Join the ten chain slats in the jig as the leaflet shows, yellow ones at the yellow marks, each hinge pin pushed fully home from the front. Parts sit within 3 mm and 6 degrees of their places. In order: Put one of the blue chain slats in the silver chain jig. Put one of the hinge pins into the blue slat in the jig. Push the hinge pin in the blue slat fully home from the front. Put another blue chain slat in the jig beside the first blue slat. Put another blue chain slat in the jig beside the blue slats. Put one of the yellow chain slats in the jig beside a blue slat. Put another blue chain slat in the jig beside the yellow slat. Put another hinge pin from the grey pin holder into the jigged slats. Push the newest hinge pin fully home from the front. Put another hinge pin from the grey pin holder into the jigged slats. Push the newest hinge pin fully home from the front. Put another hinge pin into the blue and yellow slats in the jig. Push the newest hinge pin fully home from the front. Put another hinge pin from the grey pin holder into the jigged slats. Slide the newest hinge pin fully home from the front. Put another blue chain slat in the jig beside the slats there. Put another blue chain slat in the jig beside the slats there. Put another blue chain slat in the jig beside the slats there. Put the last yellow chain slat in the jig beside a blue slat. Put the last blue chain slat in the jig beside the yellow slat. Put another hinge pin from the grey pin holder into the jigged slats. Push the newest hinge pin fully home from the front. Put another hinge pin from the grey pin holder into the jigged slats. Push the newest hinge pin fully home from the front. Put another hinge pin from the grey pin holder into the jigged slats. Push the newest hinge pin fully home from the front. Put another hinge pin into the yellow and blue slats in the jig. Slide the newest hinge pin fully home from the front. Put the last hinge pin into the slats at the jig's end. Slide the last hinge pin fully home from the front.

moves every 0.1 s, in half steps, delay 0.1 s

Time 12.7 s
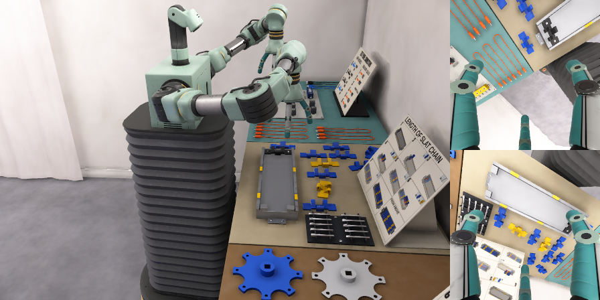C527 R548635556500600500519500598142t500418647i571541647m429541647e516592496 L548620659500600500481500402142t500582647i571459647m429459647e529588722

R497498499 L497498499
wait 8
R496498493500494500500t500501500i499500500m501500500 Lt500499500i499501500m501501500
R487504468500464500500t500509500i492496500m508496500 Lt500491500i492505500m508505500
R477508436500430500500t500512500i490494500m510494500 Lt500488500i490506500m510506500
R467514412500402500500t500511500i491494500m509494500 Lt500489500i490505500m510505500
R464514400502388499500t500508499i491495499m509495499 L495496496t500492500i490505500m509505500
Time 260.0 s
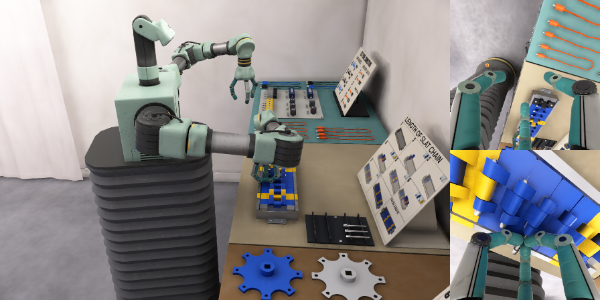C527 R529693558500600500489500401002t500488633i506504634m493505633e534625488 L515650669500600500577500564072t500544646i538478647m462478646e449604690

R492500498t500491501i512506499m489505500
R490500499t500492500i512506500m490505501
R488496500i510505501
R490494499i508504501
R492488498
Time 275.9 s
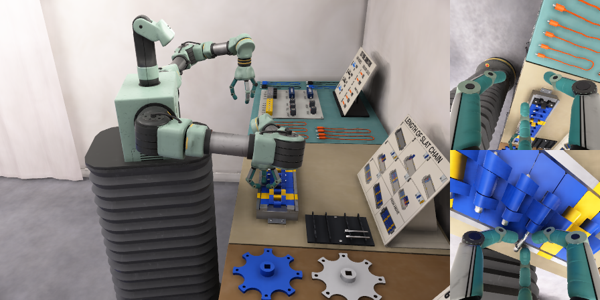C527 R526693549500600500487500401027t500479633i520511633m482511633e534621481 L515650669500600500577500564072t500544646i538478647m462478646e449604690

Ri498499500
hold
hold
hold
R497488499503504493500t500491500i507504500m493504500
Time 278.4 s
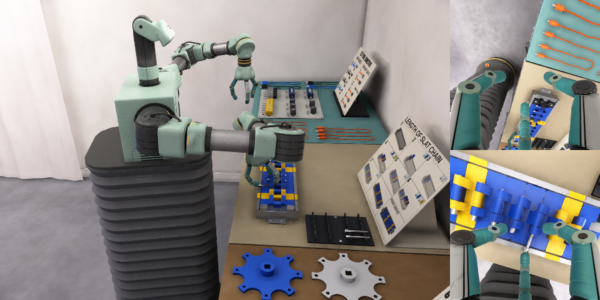C527 R531688552530595506470515406066t500459643i536520643m465520643e535619484 L515650669500600500577500564072t500544646i538478647m462478646e449604690

R526498496
R526498496
R526500496
R525500494
R523500495
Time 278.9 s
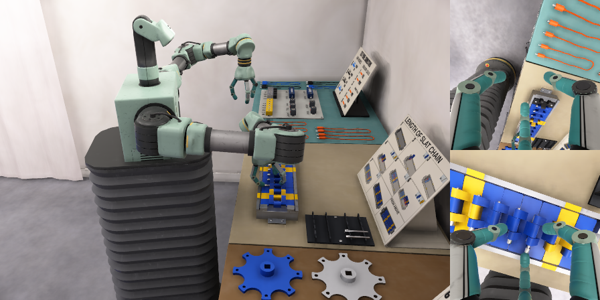C527 R536688552531595506470515406066t500459643i536520643m465520643e534619482 L515650669500600500577500564072t500544646i538478647m462478646e449604690

R516498495
hold
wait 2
Rm504500500
hold
R494490499t500505496i492496490m503500500
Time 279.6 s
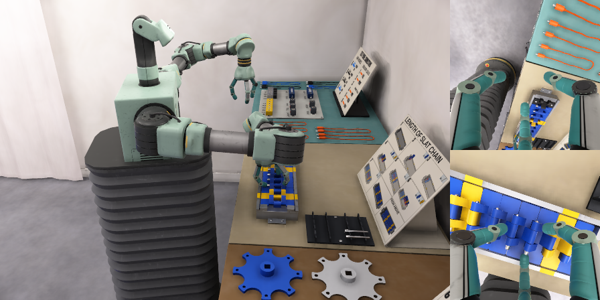C527 R538688552530595506470515406068t500459643i536520643m462521643e534619481 L515650669500600500577500564072t500544646i538478647m462478646e449604690

R481474500t500513490i489494490
R478462499497500514500i490494492
R485454498490500541500i491495497m502499500
R511458479487498555500i491495499
R549470449489494551500t500501499i489494499
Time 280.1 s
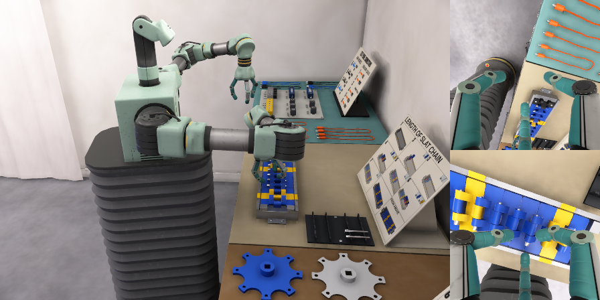C527 R536682550512599501468505405045t500472633i520511633m464520643e535615481 L515650670500600500577500564072t500544646i538478647m462478646e449604690

R582484412496492535500t500502500i494496500
R607492383500488519500t500503500i495497500
R619496366500488507500t500504500i497498500
R623498361501486502500t500504500
R625498360500488500500t500507500
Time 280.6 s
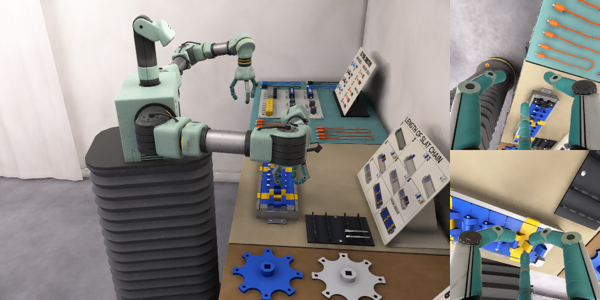C527 R555681530500600500474500403037t500476633i513507633m464520643e531611464 L515650669500600500577500564072t500544646i538478647m462478646e449604690

R627498359500486500500t500510500
R627498359499486498500t500500499i497498498m504498499
R629498358499486498500t500499500i499500500m503498496
R623504361499488498500t500501500m510495490
R616514368499488498500t500502501i501501501m509495491
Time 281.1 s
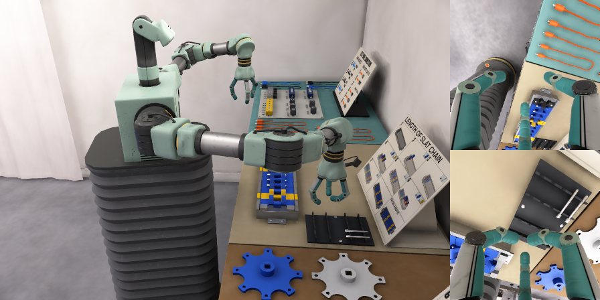C527 R580681503499600500483500401029t500481633i511507632m470518639e528610456 L515650669500600500577500564072t500544646i538478647m462478646e449604690

R594536393499490498500t500503500m508495494
R559566428t500503500m507496498
R529578463m511493499
R509572485t500500499m509495500
R501550497501498497500t500501499i497498498m502499498
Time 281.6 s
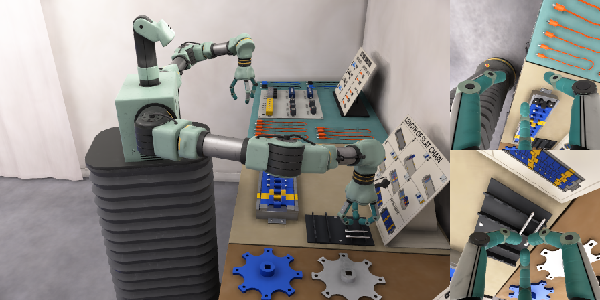C527 R593692488499600500487500401016t500485633i512507633m483509633e529617461 L515650669500600500577500564072t500544646i538478647m462478646e449604690

R497526499t500501500i501500500m503499500
Rt500499500i499499499m502499499
Rt500501499i497498498m505497498
Rt500501500i501501500m502498500
Rt500501500i499500500m501499500
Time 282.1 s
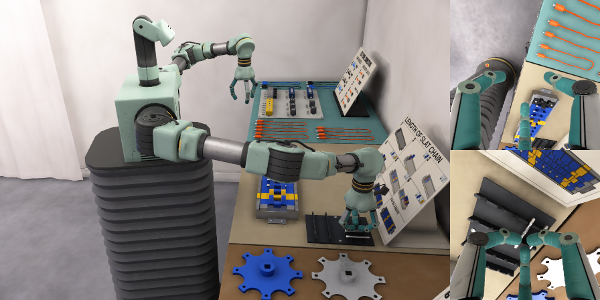C527 R593696489500600500488500401011t500486632i510506631m487507632e529619461 L515650669500600500577500564072t500544646i538478647m462478646e449604690

Rt500503499i498499499m503498499
Rt500500501i502501501m501500501
Rm500500501
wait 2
R496500498
R498506497
R498510497
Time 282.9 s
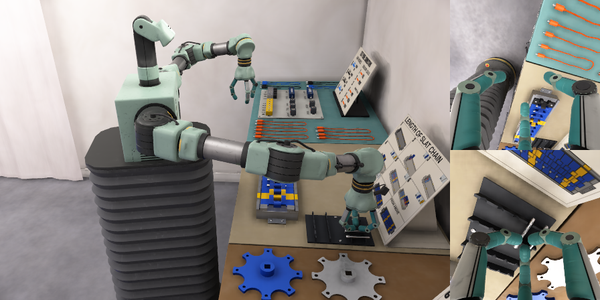C527 R593697488500600500488500401012t500486633i512507632m488507633e529620461 L515650669500600500577500564072t500544646i538478647m462478646e449604690

R499512498
R497512499
R497512499
R496512498
R496512498
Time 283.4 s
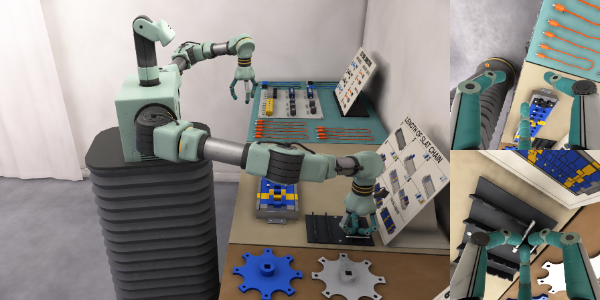C527 R593699488500600500488500401012t500486633i512507632m488507633e529621462 L515650669500600500577500564072t500544646i538478647m462478646e449604690

R496510498
hold
hold
hold
Rt500504500i497498500m502499501
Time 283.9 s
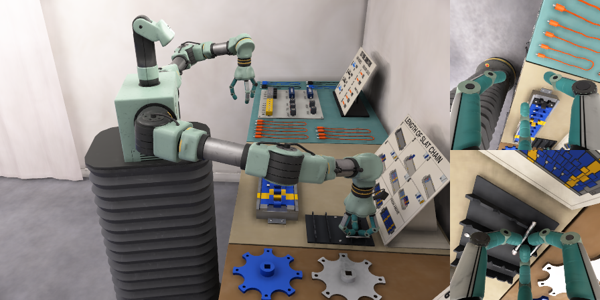C527 R593700488500600500488500401011t500486633i512507632m489507632e530622462 L515650669500600500577500564072t500544646i538478647m462478646e449604690

Rt500505500i496498500m503498501
Rt500501500i496498500
Ri496498500m503498501
Rt500499499i496497500m504497500
Ri496497499
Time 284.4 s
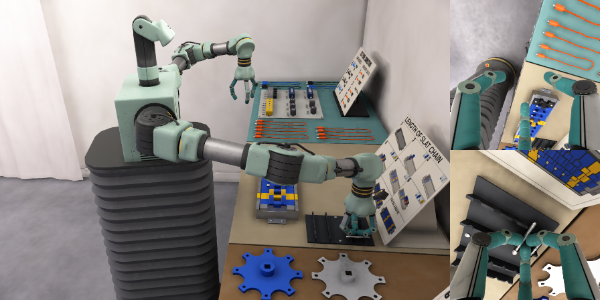C527 R593700488500600500488500401005t500487633i508505633m492505633e530622462 L515650669500600500577500564072t500544646i538478647m462478646e449604690

Ri496497500m504497500
Rt500502499i498498498m501499498
R497504499500500500500t500505498i495497496m504497496
hold
R497500499
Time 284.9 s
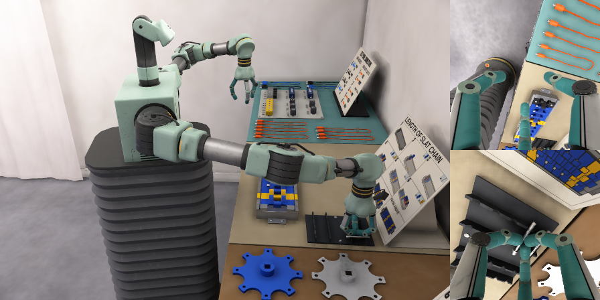C527 R593700488500600500488500401003t500488632i506504633m493505633e530622462 L515650669500600500577500564072t500544646i538478647m462478646e449604690

R496484498t500504498
R494464499
R493430500
R485406507
R454408528
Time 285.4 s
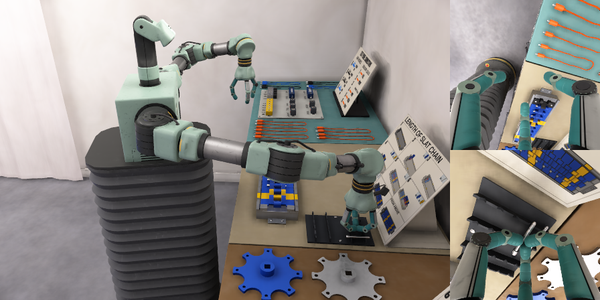C527 R592692489500600500488500401003t500488632i506505633m493505633e529617460 L515650669500600500577500564072t500544646i538478647m462478646e449604690

R416428554e484458456
R379458579e482478455
R362478592
R353490597
R350496599
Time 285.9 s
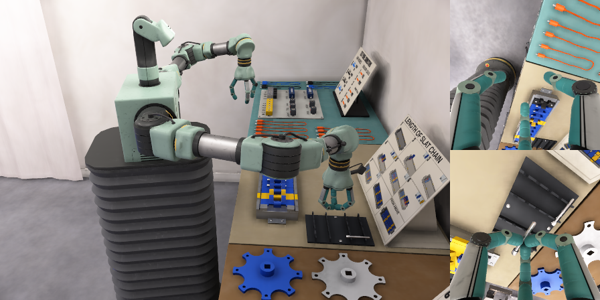C527 R572683503501600500488500401003t500488632i506505633m493505633e526611451 L515650669500600500577500564072t500544646i538478647m462478646e449604690

R349498602
R348498600
R348498600
R348498600
R348498600
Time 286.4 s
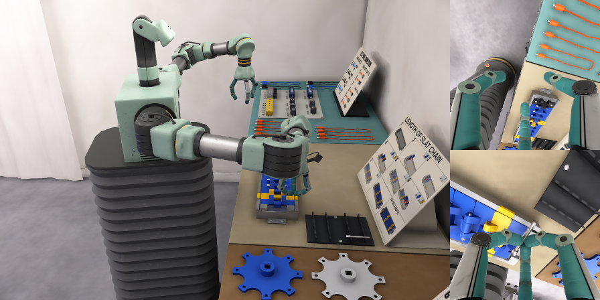C527 R543683524501600500488500401003t500488632i506505633m493505633e528613456 L515650669500600500577500564072t500544646i538478647m462478646e449604690

R353502597
R379524579
R411546557
R449556531
R475548513
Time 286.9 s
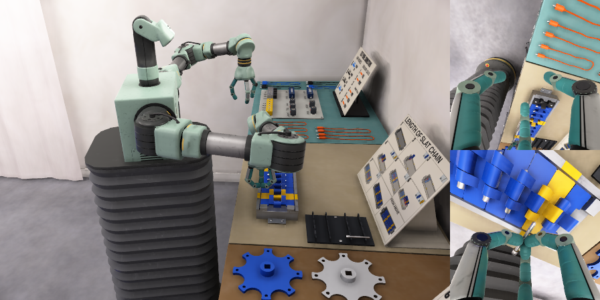C527 R521689540500600500488500401003t500488632i506505633m493505633e533620471 L515650670500600500577500564072t500544646i538478647m462478646e449604690

R489530502
R496514498
hold
hold
hold
R499498498
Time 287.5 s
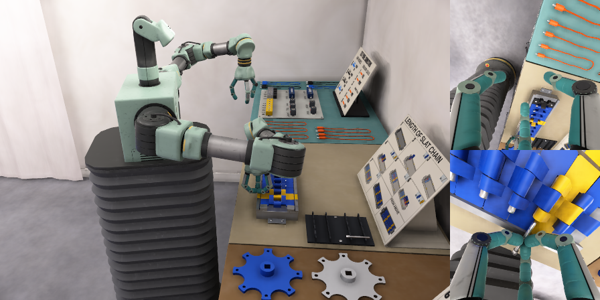C527 R520693540500600500488500401003t500488632i506505633m493505633e532623472 L515650669500600500577500564072t500544646i538478647m462478646e449604690

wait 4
R499498498
R503496498
R507496496
R507496496
R507498496
R505498497
